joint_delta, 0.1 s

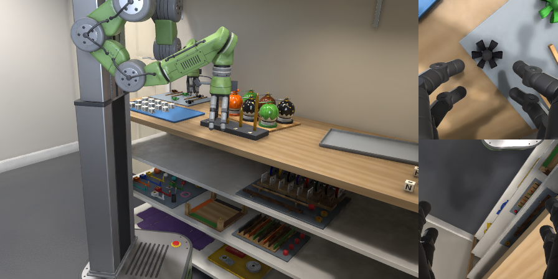R joints -6 -55 87 85 105 165 21, 349 -168 160, 0 0 -100, 0 100 0, 126, tips 18 -74 147, 18 74 147, -18 74 147, -18 -74 147. L joints 85 7 50 46 133 131 -23, 120 683 76, 0 0 -100, -34 94 0, 54, tips 18 35 147, 18 -35 147, -18 -35 147, -18 35 146. Torso joints 752. Base. Camera 434 -1280 478, -10 94 -33, 99 12 4

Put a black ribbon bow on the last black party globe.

L497507463506523463535501t500500500i500500500m500500500r500500500 B500500500
